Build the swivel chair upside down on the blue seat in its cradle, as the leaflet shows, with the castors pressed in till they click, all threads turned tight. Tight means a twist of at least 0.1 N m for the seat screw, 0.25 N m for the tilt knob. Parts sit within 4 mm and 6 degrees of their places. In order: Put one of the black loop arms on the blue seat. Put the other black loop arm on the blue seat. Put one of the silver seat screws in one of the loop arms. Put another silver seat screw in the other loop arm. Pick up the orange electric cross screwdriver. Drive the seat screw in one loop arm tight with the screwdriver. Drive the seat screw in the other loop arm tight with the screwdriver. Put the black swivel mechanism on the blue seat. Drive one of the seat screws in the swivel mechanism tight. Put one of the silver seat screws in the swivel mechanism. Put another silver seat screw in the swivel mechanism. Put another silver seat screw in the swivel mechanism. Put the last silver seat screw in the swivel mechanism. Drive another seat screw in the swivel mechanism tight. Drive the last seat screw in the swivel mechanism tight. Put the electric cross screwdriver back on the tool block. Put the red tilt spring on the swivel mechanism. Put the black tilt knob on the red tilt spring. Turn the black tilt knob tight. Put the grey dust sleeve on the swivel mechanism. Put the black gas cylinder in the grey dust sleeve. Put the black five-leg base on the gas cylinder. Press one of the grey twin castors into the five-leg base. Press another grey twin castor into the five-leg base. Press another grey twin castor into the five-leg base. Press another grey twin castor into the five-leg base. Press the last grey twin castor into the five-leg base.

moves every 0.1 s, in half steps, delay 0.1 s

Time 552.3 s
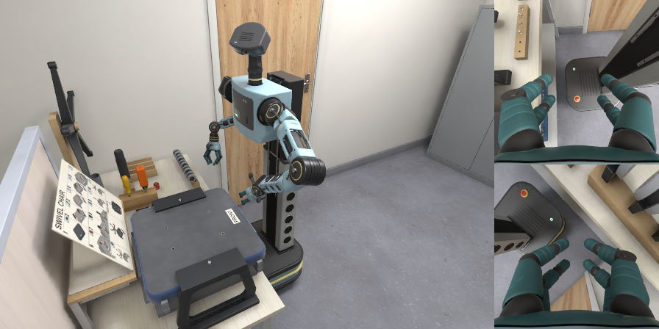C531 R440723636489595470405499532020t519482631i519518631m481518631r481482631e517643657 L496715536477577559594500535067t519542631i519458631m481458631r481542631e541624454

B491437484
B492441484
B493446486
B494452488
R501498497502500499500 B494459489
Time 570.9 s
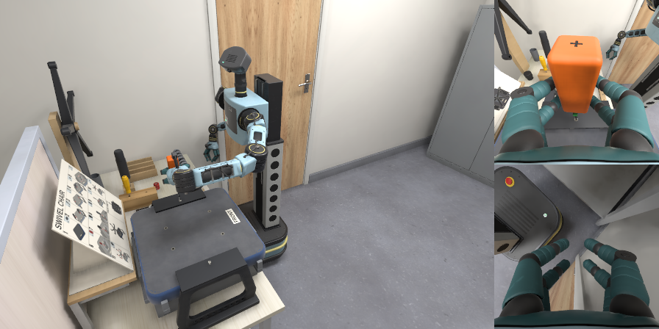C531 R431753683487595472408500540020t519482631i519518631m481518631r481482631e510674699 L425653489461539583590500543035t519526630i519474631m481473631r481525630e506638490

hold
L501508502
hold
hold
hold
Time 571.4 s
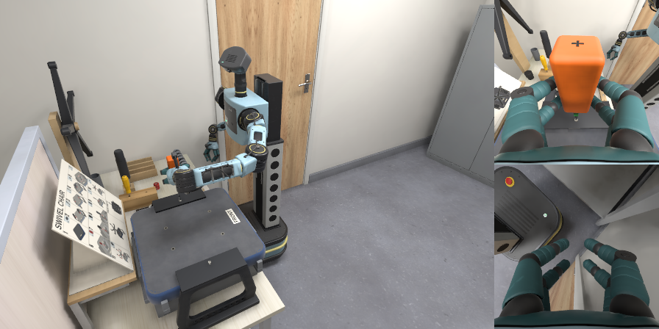C531 R431753683487595472408500540020t519482631i519518631m481518631r481482631e510674699 L425653489460539583590499544035t519527630i519475630m481475630r481526631e507638490

Lm500539479r500459478
hold
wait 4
L501506502499502498500
L501502502499498498500t499472489i500538481m500539480
L501500502500496500500
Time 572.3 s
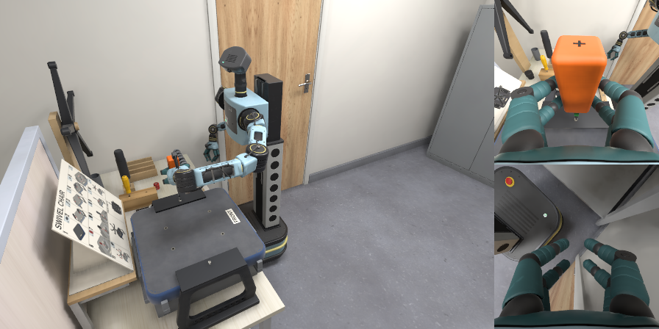C531 R431753683487595472408500540020t519482631i519518631m481518631r481482631e510674699 L425653489459539583589499545035t519527631i519476630m481475630r481526631e508638490

L501498502500496500500
L501494502
L501490502
L501486502
L502478504498500501500
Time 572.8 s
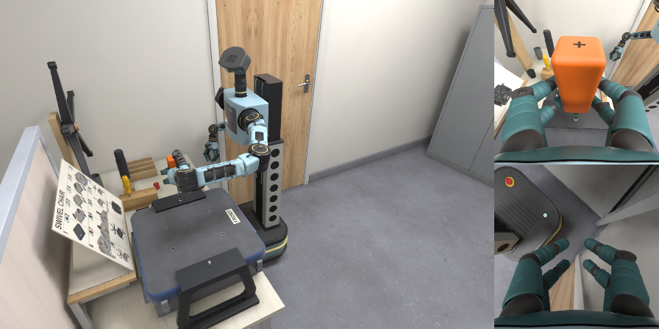C531 R431753683487595472408500540020t519482631i519518631m481518631r481482631e510674699 L425652489457539582588499547035t518527630i519476630m481475630r481526631e509638490

L502468504
L505456504498496501500t501471488i500539480
L505458502498490501500
L505460497499480498500
L512456489499468498500
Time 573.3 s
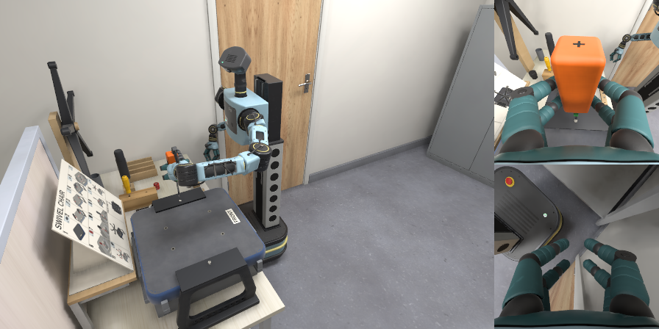C531 R431753683487595472408500540020t519482631i519518631m481518631r481482631e510674699 L425646489454540580587499550035t519527630i519476630m481475630r481526631e511636490

L517452481497460499500
L527452469497454499500
L532458459497452499500
L538466445499450498500
L542472436500452500500
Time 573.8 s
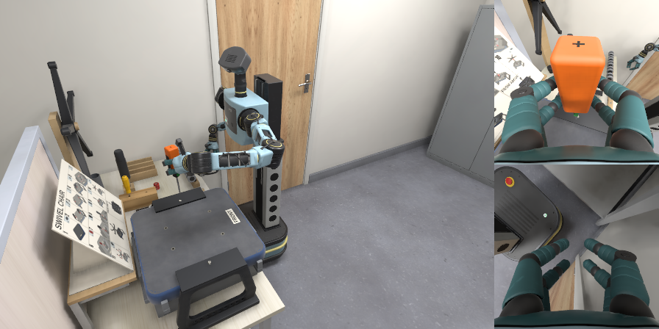C531 R431753683487595472408500540020t519482631i519518631m481518631r481482631e510674699 L429638482434542562568499573035t519527630i519476630m481475630r481526631e526632493

L548478426500450500500
L552484417498450501500
L557492407498450501500
L562498400498452501500
L564504392500452500500
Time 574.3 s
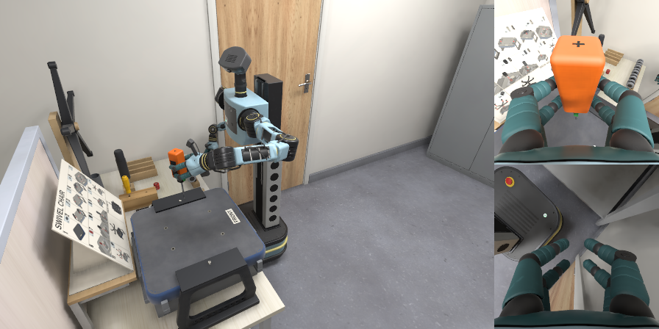C531 R431753683487595472408500540020t519482631i519518631m481518631r481482631e510674699 L439635465416541535539499592035t519527630i519476630m481475630r481526631e539629498

L566508387501452502500
L565514382499454503500
L566518379499456503500
L563522379498460501500
L562524380498462501500
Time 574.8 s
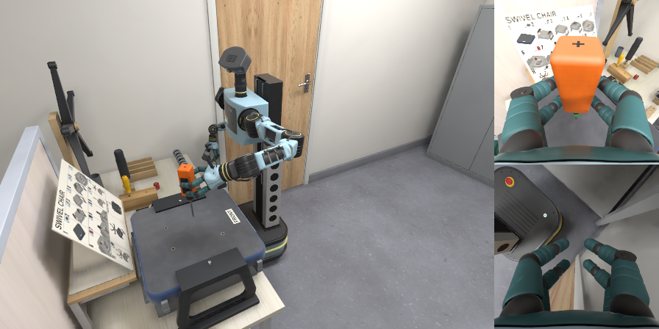C531 R431753683487595472408500540020t519482631i519518631m481518631r481482631e510674699 L453638437408540504505499600035t519527630i519475630m481475630r481526631e542628500

L560526381498464501500
L556528382498466501500
L549530393500468500500
L540530410500472500500
L527524437499476498500
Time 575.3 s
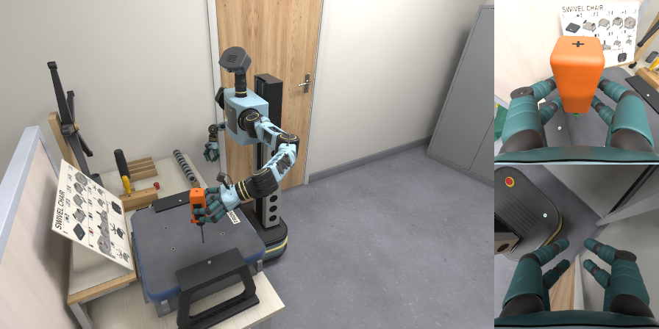C531 R431753683487595472408500540020t519482631i519518631m481518631r481482631e510674699 L465644413409539484482499598035t519527630i519475630m481475630r481526631e534630496

L516518462499482498500
L507510483
hold
hold
hold
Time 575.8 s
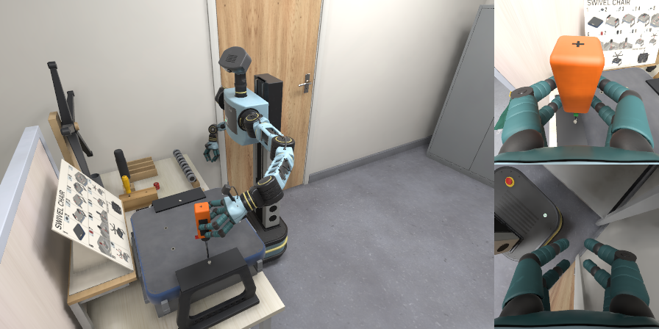C531 R431753683487595472408500540020t519482631i519518631m481518631r481482631e510674699 L467647408411540476474499597035t519527630i519475630m481475630r481526631e533631495

Lt499472488i501539479m501540479r501460478
Li501539479m501540479r501460478
Li501539479m501540479r501460479
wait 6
L499496503
hold
hold
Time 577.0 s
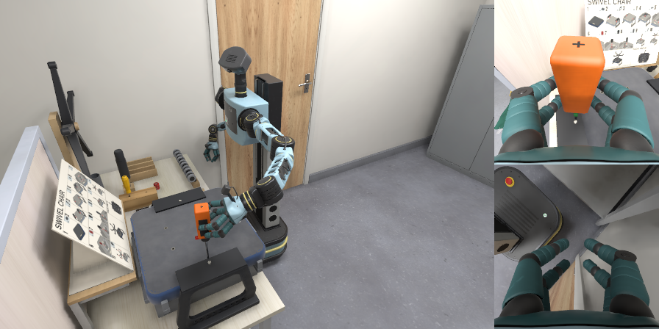C531 R431753683487595472408500540020t519482631i519518631m481518631r481482631e510674699 L466647407411540476474499597035t518527630i519475630m481474630r481526631e532631495

hold
L502502504
L506508503
L506512503
L505512502
L504510503
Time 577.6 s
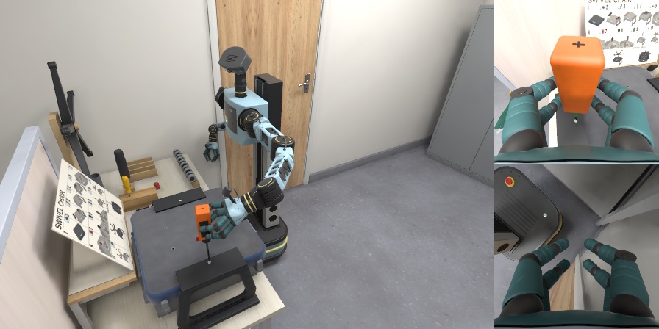C531 R431753683487595472408500540020t519482631i519518631m481518631r481482631e510674699 L467649407411540476474499597035t518527630i519475630m481474630r481526631e533631495

L501510502
L500510504t500472489i501539479m501540479r501460479
L499508503i501539479m501540479r501460479
L500508504i501539479m501540479r501460479
L502508504i501539479m501540479r501460479
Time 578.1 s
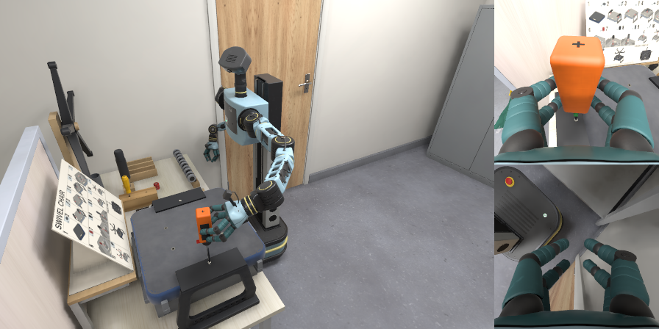C531 R431753683487595472408500540020t519482631i519518631m481518631r481482631e510674699 L467651408411539476474500597035t518527630i519475630m481474630r481526631e533631495

L501508502i501539479m501540479r501460479
Li501539479m501540479r501460479
L498508501i501539479m501540479r501460479
Li501539479m501540479r501460479
L498508501i501539479m501540479r501460479
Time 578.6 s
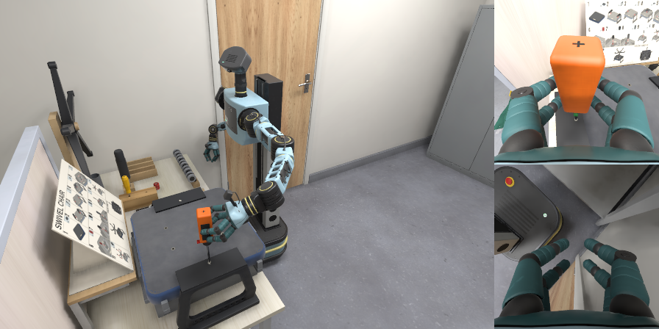C531 R432753683487595472408500540020t519482631i519518631m481518631r481482631e510674699 L468651408411539476474500597035t518527630i519475630m481474630r481526631e533631495

Li501539479m501540479r501460479
L497510499i501539479m501540479r501460479
Li501539479m501540479r501460479
Li501539479m501540479r501460479
Li501539479m501540479r501460479
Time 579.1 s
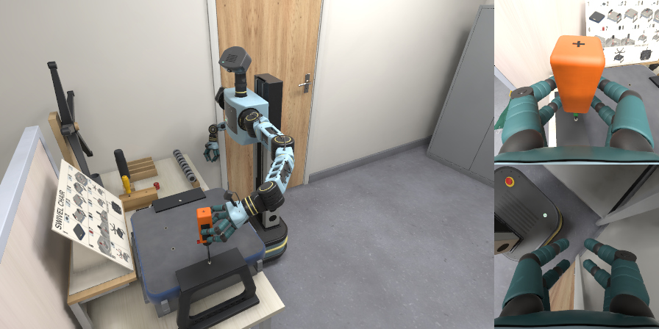C531 R432753683487595472408500540020t519482631i519518631m481518631r481482631e510674699 L468652408411539476474500597035t518527630i519475630m481474630r481526631e533631495

L497510499i501539479m501540479r501460479
Li501539479m501540479r501460479
Li501539479m501540479r501460479
L497510499i501539479m501540479r501460479
Li501539479m501540479r501460480
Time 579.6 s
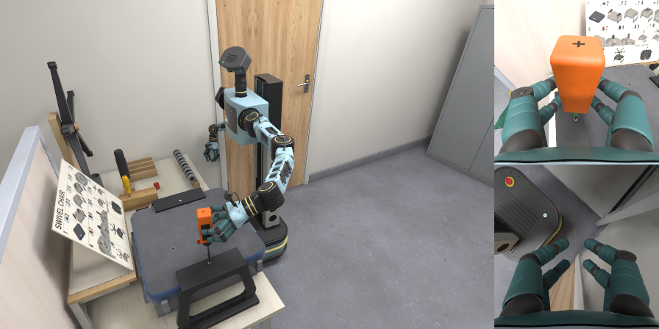C531 R432753683487595472408500540020t519482631i519518631m481518631r481482631e510674699 L468652408411539476474500597035t518527630i519475630m481474630r481526631e533632495

Li501539479m501540479r501460480
L497510499i501539479m501540479r501460480
Li501539479m501540479r501460480
L497510499i501539479m501540479r502460480
Li501539479m501540479r502460480
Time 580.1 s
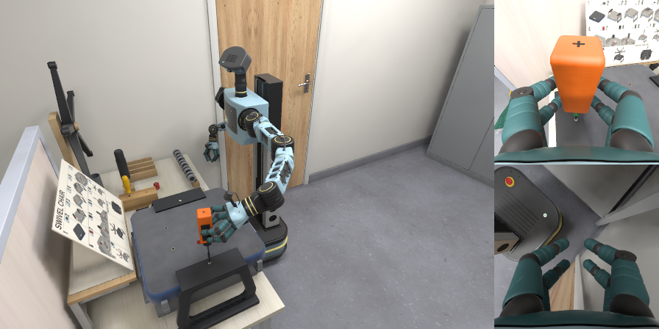C531 R432753683487595472408500540020t519482631i519518631m481518631r481482631e510674699 L468652408411539476474500597035t518527630i519475630m481474630r481526631e533632495

L497510499i501539479m501540479r502460480
Li501539479m501540479r502460480
L497510499i502539479m502540479r502460480
Li502539479m502540479r502460480
L498512501i502539479m502540479r502460480
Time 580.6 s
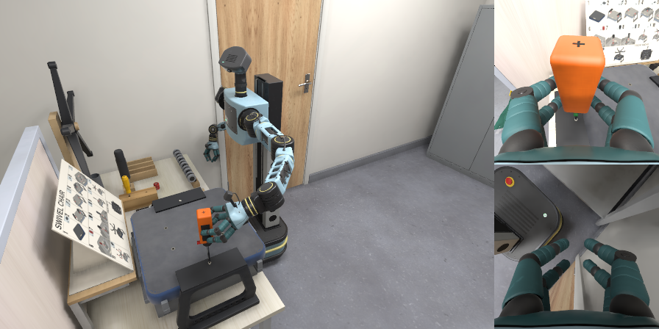C531 R432753683487595472408500540020t519482631i519518631m481518631r481482631e510674699 L468652408411539476474500597035t518527630i519475630m481474630r481526631e533632495

Li502539479m502540479r502460480
Li502539479m502540479r502460480
L497510499i502539479m502541479r502460480
Li502539479m502541479r502460480
Li502539479m502541479r502460480
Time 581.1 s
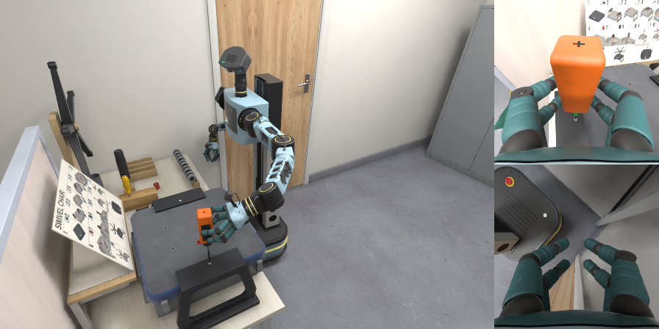C531 R432753683487595472408500540020t519482631i519518631m481518631r481482631e510674699 L468652408411539476474500597035t518527630i519475630m481474630r481526631e533631495

Li502539479m502541478r502460479
Li502539479m502541478r502460479
Li502539479m502540478r502460479
Li502539479m502541478r502460479
Li502539479m502540479r502460480
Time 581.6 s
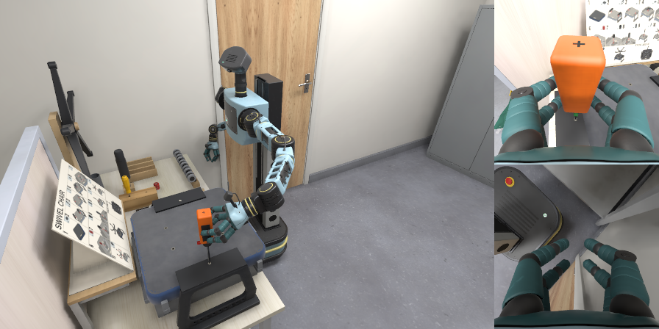C531 R432753683487595472408500540020t519482631i519518631m481518631r481482631e510674699 L468652408411539476473500596035t518527630i519475630m481474630r481526631e533631495

Li502539479m502540479r502460480
Li502539479m502540478r502460479
Li502539479m502540479r502460479
Li502539479m502539479r502459479
Li502539479m502539479r502459478
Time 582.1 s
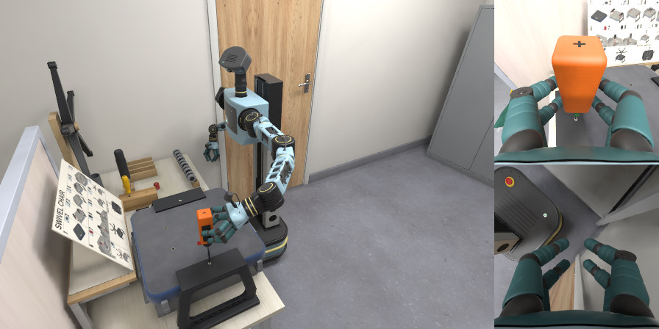C531 R432753683487595472408500540020t519482631i519518631m481518631r481482631e510674699 L468653407411539475472499596035t519527630i519476630m481475630r481527631e534631495

L496508502499504498500i502539479m502539479r502459478
Li502539479m502539479r502459478
Li502539480m502539480r502459479
Li502539480m502539480r502459479
Li502539479m502539479r502459478
Li502539479m502539479r502459478
R493492495500498500500t500487500i500512500m500512500r500488500 L496506502499502498500i502538479m502539479r502459478
R482478487498494501500t500475500i500524500m500524500r500476500 L496504502499500498500i502538480m502539480r502459479
R464458476496490502500t500475500i500525500m500525500r500475500 L496502502499496498500i502538480m502539480r502459479
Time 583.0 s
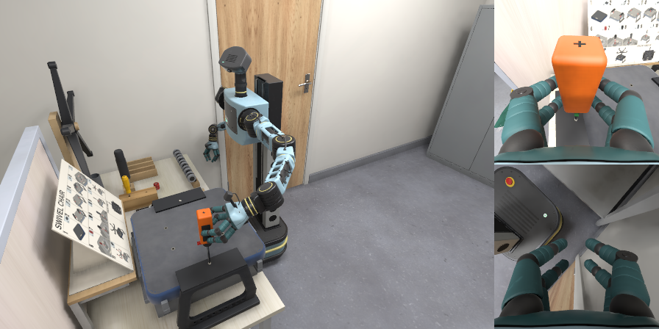C531 R430751682488595471408499538051t519465631i519532631m481532632r481468632e509674699 L468652408412539473471500596035t519527630i519476630m481475630r481526631e535631496

R448440467494486501500 L497498504501494497500i502538480m502539480r502459479
R434424459494482501500e447526532 L496496502i502539479m502539479r502459478
R425414454492478502500e431534536 L498492501i502538479m502539479r502459478
R422410454492476502500e419538535 L499490503i502538479m502539479r502459478
R424410453490476503500 L499486503498500501500i502538479m502539479r502459478
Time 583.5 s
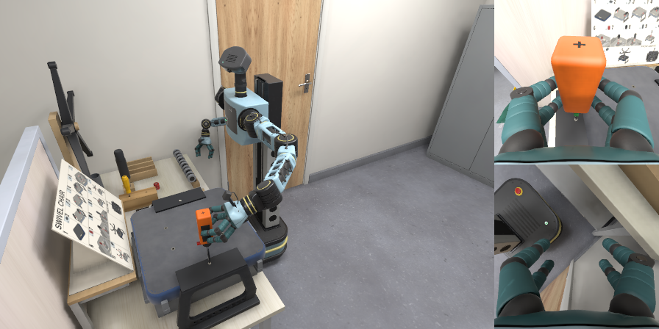C531 R416735673491593466403500525074t519455631i519545631m481544631r481455631e498679706 L467652407413540472469499595035t518527630i519476630m481475630r481526631e536630497

R430416456492478502500 L500476504i502538479m502539479r502459478
R439426463492482502500 L502466504i502538479m502539479r502459478
R451442472494484501500 L504460507499504498500i502538479m502540479r502459478
R463458479 L508458510501512497500i502538479m502540479r502459478
R476472486496492500500 L522454527501522497500i502538479m502540479r502459478
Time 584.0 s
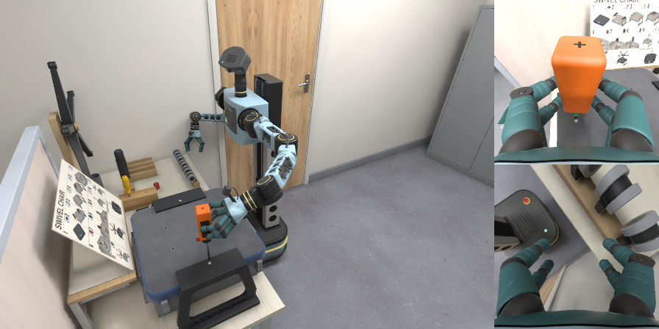C531 R406722666494592461401500514074t519455631i519545631m481545631r481455631e481684712 L467647408413540473471500596035t518527630i519476630m481475630r481526631e536630496

L540450549502532495500i502538479m502540479r502459478
L561448574501540493500i502538480m502540479r502459479
L573450597501544493500i502538480m502540479r502459479e535492518
L581460611500546491500i502538480m502540479r502459479e549492523
Re502504495 L580474621500548491500i502538480m502540479r502459479
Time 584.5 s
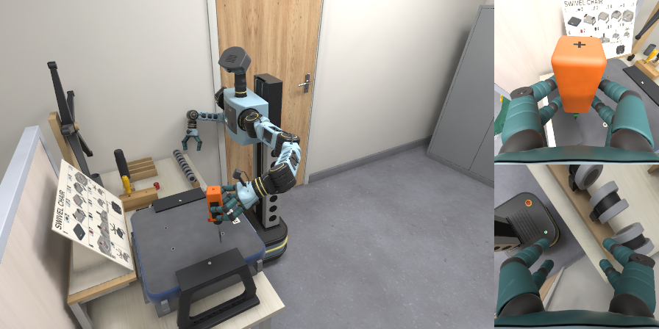C531 R404720665495592460401500512074t519455631i519545631m481545631r481455631e478684712 L480637425411545499499501600035t518527630i519476630m481475630r481526631e540628499

L577488624501550493500i502538480m502540479r502459479
L573502629501550493500i502538480m502540479r502459479
L567516630500552496500i502538480m502540479r502459479
L562528630500552496500i502538480m502540479r502459479
L555540630500552496500i502538480m502540479r502459479
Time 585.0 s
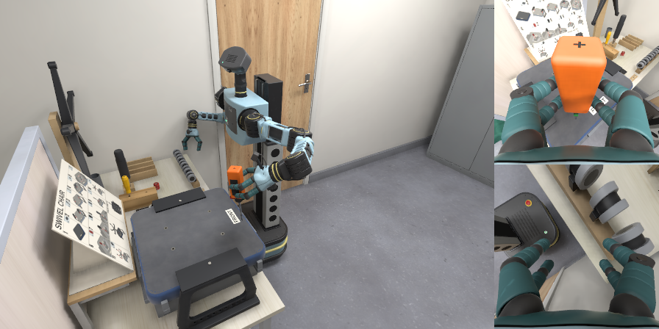C531 R404720665495591460401500512074t519455631i519545631m481545631r481455631e478685712 L494639451418549528532501595035t518527630i519476630m481475630r481526631e553628508

L548552629501550497500i502538480m502540479r502459479
L541562626501550497500i502538480m502540479r502459479
L536568624502550499500i502538480m502540479r502459479e541506550
L530574621502548499500i502538480m502540479r502459479e536510544
L524580619503546501500i502538480m502540479r502459479e532514542
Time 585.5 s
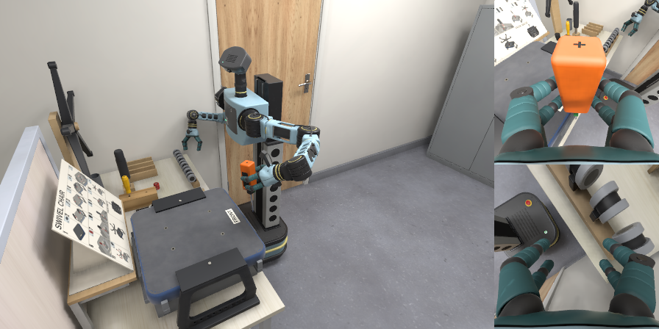C531 R404720665495591460401500512074t519455631i519545631m481545631r481455631e478685712 L502652474430551551559501581035t518527630i519476630m481475630r481526631e563630518

L519586617504544503500i502538480m502540479r502459479e528518539
L515590615504544503500i502538480m502540479r502459479e525516537
L511594612504542503500i502538480m502540479r502459479
L508596610504540503500i502538480m502540479r502459479
L505598609505538502500i502538480m502540479r502459479
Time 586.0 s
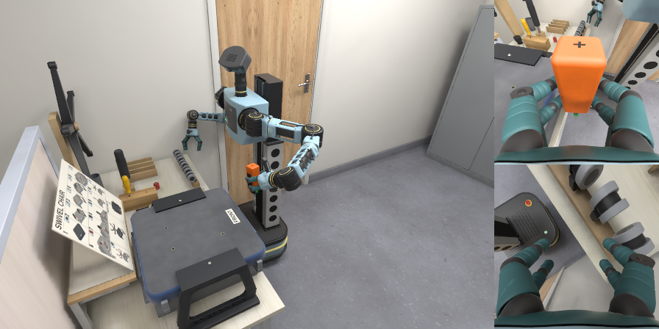C531 R404720665495591460401500512074t519455631i519545631m481545631r481455631e478684712 L505673499449548571581501558035t518527630i519476630m481475630r481526631e568634526

L503600606505538502500i502538480m502540479r502459479
L502602604506536503500i502538480m502540479r502459479
L499602603506536503500i502538480m502540479r502459479
L498604604506534503500i502538480m502540479r502459479
L498604604505534502500i502538480m502540479r502459479e487524480
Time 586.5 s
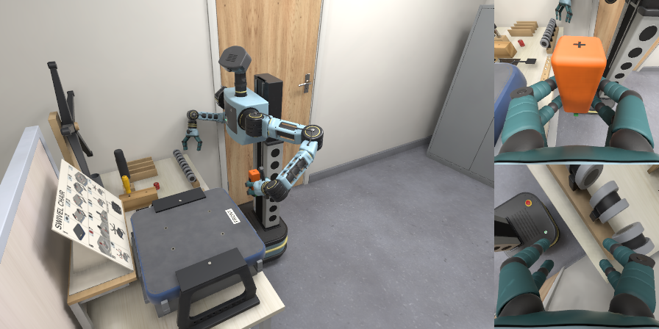C531 R404720665495591460401500512074t519455631i519545631m481545631r481455631e478684711 L505692518466544583592500538035t518527630i519476630m481475630r481526631e568636527

L496600598505532502500i502538480m502540479r502459479
L496592589505528502500i502538480m502540479r502459478
L497576574505524502500i502538480m502540479r502459478
L498558558503518501500i502538480m502540479r502459479
L500542541502514499500i502538480m502540479r502459479
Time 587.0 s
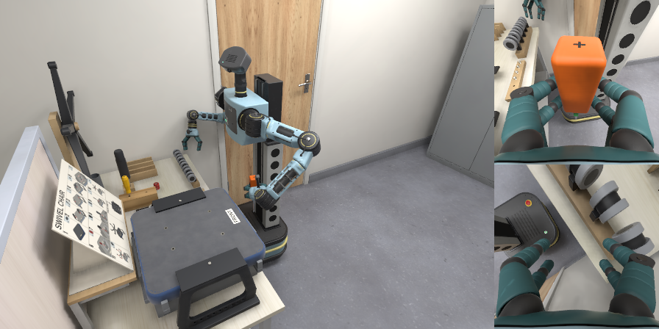C531 R404720665495591460401500512074t519455631i519545631m481545631r481455631e478685712 L505711536483540590598500519035t518527630i519476630m481475630r481526631e564641520

L499526528i502538480m502540479r502459479
L501516518500504500500i502538480m502540479r502459479
Li502538480m502540479r502459479
Li502538480m502540479r502459479
Li502538480m502540479r502459479
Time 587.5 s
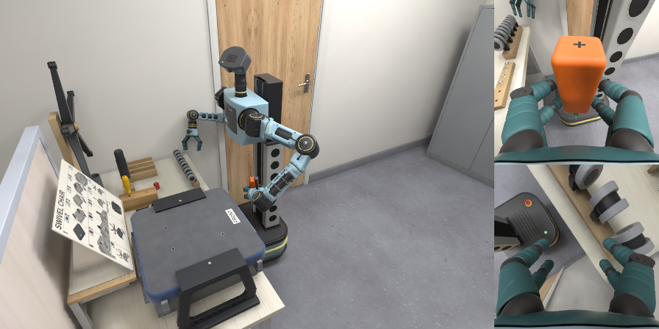C531 R404720665495591460401500512074t519455631i519545631m481545631r481455631e478685712 L505714539485540591599500516035t518527630i519476630m481475630r481526631e562642518

Li502538480m502540479r502459478
Li502538480m502540479r502459478
Li502538480m502540479r502459479
Li502538480m502540479r502459479
L500500500i502538480m502540479r502459478
L499500498i502538480m502540479r502459478
Li502538480m502540479r502459478
Li502538480m502540479r502459478
Li502538480m502540479r502459478
Li502538480m502540479r502459478
Li502538480m502540479r502459478
Li502538480m502540479r502459478
R499490503e500490500 L500488500i502538480m502540479r502459478e502494504
R499472503e500472500 L500472500i502538480m502540479r502459478e502478504
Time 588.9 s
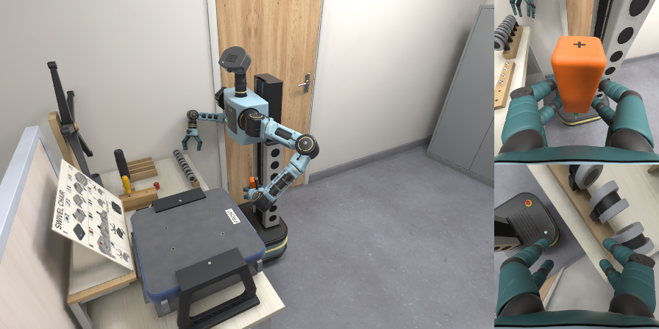C531 R404720665495591460401500512074t519455631i519545631m481545631r481455631e478685712 L505714538485540591599500516035t518527630i519476630m481475630r481526631e562642518

R500454500e500456500 L501454502i502538480m502540479r502459478e501458502
R500446500e500446500 L499446503i502538480m502540479r502459478e500448500
R500452500e500448500 L501448502i502538480m502540479r502459478e499450498
R501466502e500462500 L498462501i502538480m502540479r502459478e499464498
L500480500i502538480m502540479r502459478
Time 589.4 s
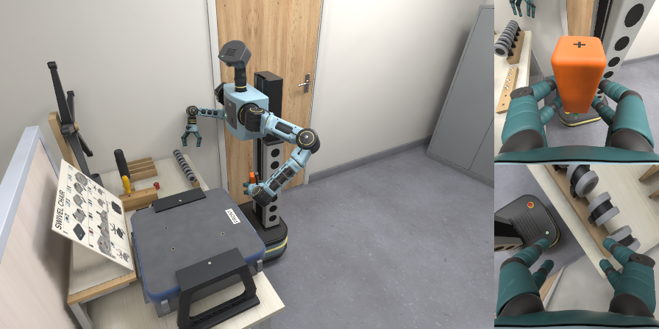C531 R404711665495591460401500512074t519455631i519545631m481545631r481455631e478675712 L505704539485540591599500516035t518527630i519476630m481475630r481526631e563633519

Li502538480m502540479r502459478
R498498501 Li502538480m502540479r502459478
Li502538480m502540479r502459478
Li502538480m502540479r502459478
Li502538480m502540479r502459478
Li502538480m502540479r502459478 B500501501
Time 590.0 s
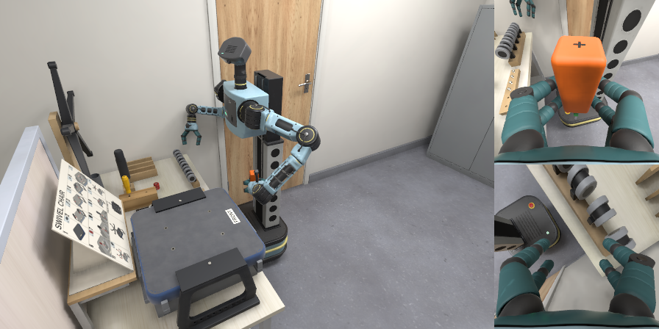C531 R404710665495591460401500512074t519455631i519545631m481545631r481455631e478674712 L505704539485540591599500516035t518527630i519476630m481475630r481526631e563632519

Li502538480m502540479r503459478 B502507507
Li502538480m502540479r503459478 B505518518
Li503538480m502540479r503459478 B509530531
Li503538480m502540479r503459478 B512541542
Li503538480m502540479r503459478 B514551551
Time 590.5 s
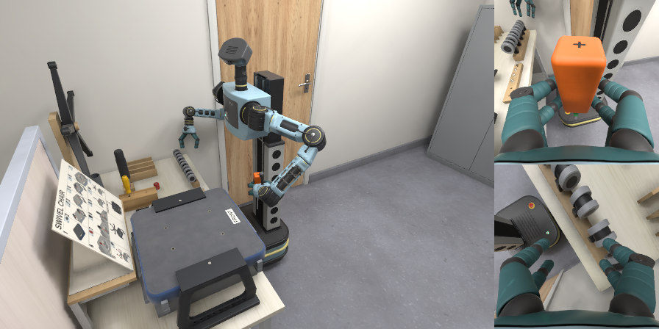C531 R402710641499591459400500502074t519455631i519545631m481545631r481455631e472674697 L515704525476540588597500526035t518527630i519476630m481475630r481526631e572632512

Li503538480m502540479r503459478 B514558558
Li503538480m502540479r503459478 B515561562
Li503538480m502540479r503459478 B516563564
Li503538480m503540479r503459478 B516562563
Li503538480m503540479r503459478 B515559559
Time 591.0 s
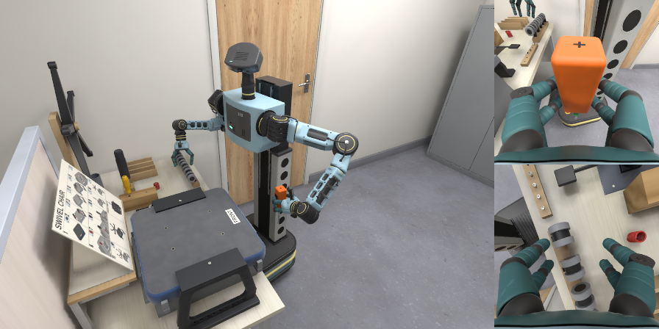C531 R407710584508592461402500479074t519455631i519545631m481545631r481455631e462674656 L544704497456540581588500548035t518527630i519476630m481475630r481526631e602632498

Li503538480m503540479r503459478 B513553553
Li503538480m503540479r503459478 B511545546
Li503538480m503540479r503459478 B509534536
Li503538480m503540479r503459478 B507523523
Li503538480m503540479r503459478 B504511511
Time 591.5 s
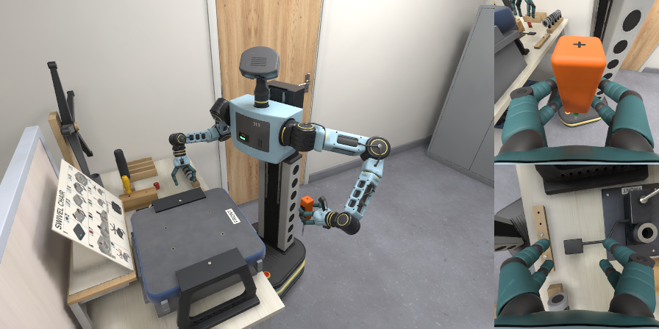C531 R416710552513592462406500466074t519455631i519545631m481545631r481455631e461674627 L563704484446540574581500559035t518527630i519476630m481475630r481526631e623632493

Li503538480m503540479r503459478
Li503538480m503540479r503459478
Li503538480m503540479r503459478
Li503538480m503540479r503459478
Li503538480m503540479r503459478
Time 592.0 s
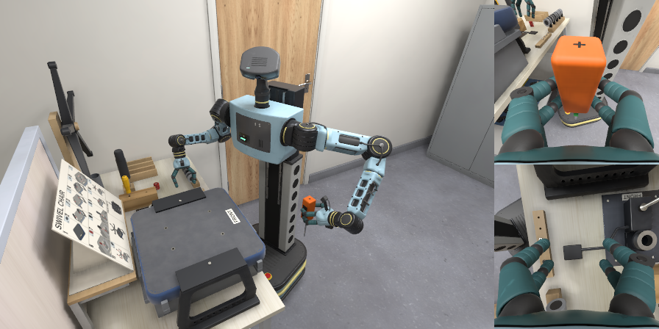C531 R416710552513591462406500466074t519455631i519545631m481545631r481455631e460674626 L563704484446540574581500559035t518527630i519476630m481475630r481526631e624632493

Li503538480m503540479r503459478
Li503538480m503540479r503459478
Li503538480m503540479r503459478
Li503538480m503540479r503459478
Li503538480m503540479r503459478
Li503538480m503540479r503459478
Li503538480m503540479r503459478
R498500501 Li503538480m503540479r503459478
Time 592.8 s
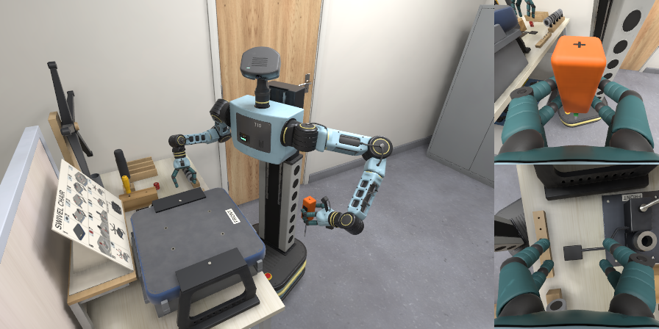C531 R416710552514591462406500466074t519455631i519545631m481545631r481455631e461674626 L563704484446540574581500559035t518527630i519476630m481475630r481526631e624632493

R489488504 Li503538480m503540479r503459478
R476470506500498500500 Li503538480m503540479r503459478
R456448511500494500500e441478509 Li503538480m503540479r503459478
R438428511500492500500e412460519 Li503538480m503540478r503459478
R424420503503490501500e386442517 Li503538480m503540478r503459478
R415422487505490502500e376440499 Li503538480m503540479r503459478
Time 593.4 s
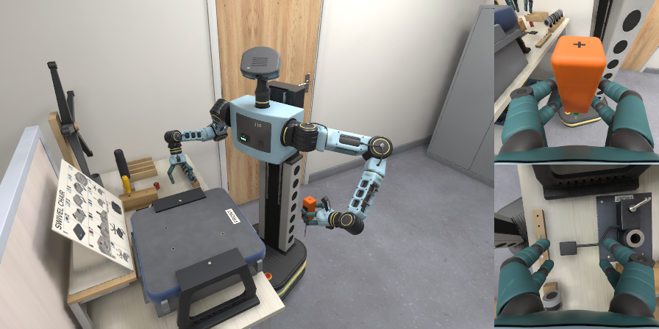C531 R409701553515592463407500463074t519455631i519545631m481545631r481455631e448669628 L563704484446540574581500559035t518527630i519476630m481475630r481526631e624632493

R416440459508492502500e369440478 Li503538480m503540479r503459478
R419462435512494505500e369438460 Li503538480m503540478r503459478
R428492410515494507500e373438442 Li503538480m503540478r503459478
R436516396517496511500e384446422 Li503538480m503540478r503459478
R446542393520500512500e410478403 Li503538480m503540478r503459478
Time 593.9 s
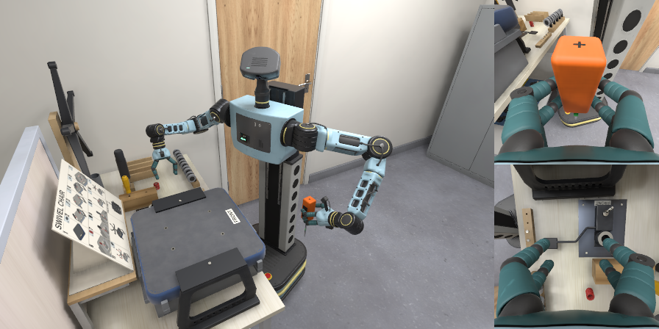C531 R391693540515595473410502457074t519455631i519545631m481545631r481455631e421657619 L563704484446540574581500559035t518527630i519476630m481475630r481526631e624632493

R455560392520502512500e439516385 Li503538480m503540478r503459478
R467574397518502513500e465540378 Li503538480m503540478r503459478
R476582406519500514500e483546382 Li503538480m503540478r503459478
R487584423518500513500 Li503538480m503540478r503459478
R494578444516500512500 Li503538480m503540478r503459478
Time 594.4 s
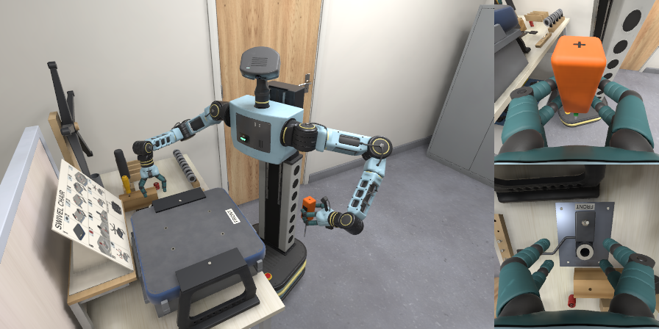C531 R383708520508599488409502458074t519455631i519545631m481545631r481455631e412662596 L563704484446540574581500559035t518527630i519476630m481475630r481526631e624632493

R500564466512500509500 Li503538480m503540478r503459478
R504548482508498507500 Li503538480m503540478r503459478
R504530491 Li503538480m503540478r503459478
R504514498502500504500 Li503538480m503540478r503459478
R502504499499500503500 Li503538480m503540478r503459478
